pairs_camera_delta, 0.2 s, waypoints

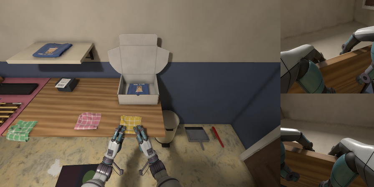R -23 255 828, -49 -56 67, -2 -76 -65, 61, tips 21 18 153, 30 99 155, 6 99 155. L -112 253 832, 37 -60 71, -3 76 65, 61, tips 21 -18 153, 30 -99 155, 5 -99 154. Base. Head 0 43. Camera 1504, 0 -73 -68

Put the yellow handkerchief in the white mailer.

R: position x=+1 y=+8 z=-7 rotation rx=-0.6 ry=+0.0 rz=-0.2 grip=-1 thumb thumb_x=+0 thumb_y=+0 thumb_z=+0 index index_x=+0 index_y=-1 index_z=+0 middle middle_x=+0 middle_y=-1 middle_z=+0 | L: position x=+0 y=+7 z=-8 rotation rx=-0.6 ry=+0.1 rz=+0.1 grip=-2 index index_x=+0 index_y=+2 index_z=+0 middle middle_x=+0 middle_y=+1 middle_z=+0 | base forward=+0 left=+0 turn_left=+0.0 | head pan=-0.1 tilt=+0.0
